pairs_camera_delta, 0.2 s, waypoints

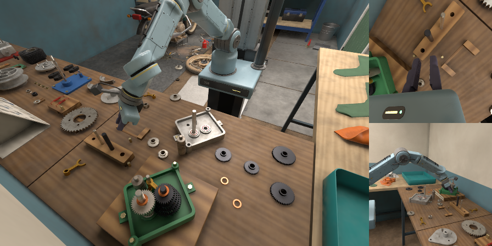R -211 -5 557, -50 74 45, -38 -66 65, 20. Base. Camera 538, -3 -69 -72

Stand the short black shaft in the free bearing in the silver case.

position x=-41 y=+13 z=+0 rotation rx=-0.2 ry=-0.2 rz=+0.0 | base forward=+0 left=+0 turn_left=+0.0
